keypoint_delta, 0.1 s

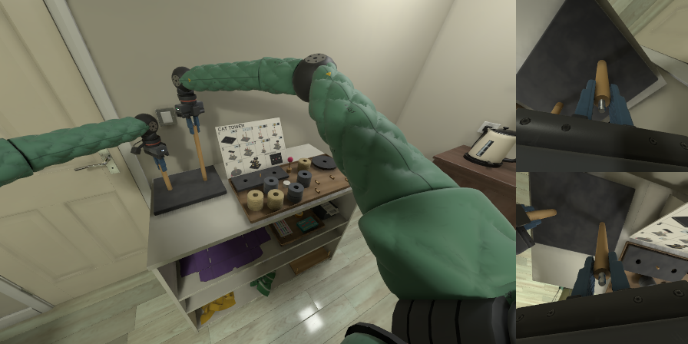R -290 296 760, 0 100 0, 59 0 81, 21. L -450 450 680, 0 100 0, -85 0 52, 20. Base. Head -22 34. Camera 1467, 0 57 82, 100 -1 0

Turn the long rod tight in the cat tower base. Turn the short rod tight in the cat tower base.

R499500499509499524497499475 L501501500524500496475500503 B500500500 E501500
